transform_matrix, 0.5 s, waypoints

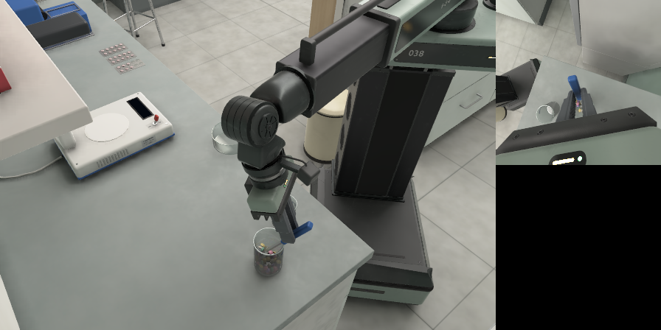R 660 -339 143, 6 29 -96, 98 -21 0, 15. Camera 1092 -348 767, -68 -11 -72, -14 99 -1
matrix: 0.206 0.977 0.060 0.660 0.934 -0.214 0.286 -0.339 0.292 -0.003 -0.956 0.143; gripper: 0.015

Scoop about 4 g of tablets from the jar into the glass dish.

matrix: 0.220 0.975 0.028 0.661 0.963 -0.222 0.156 -0.330 0.158 -0.007 -0.987 0.135; gripper: 0.000
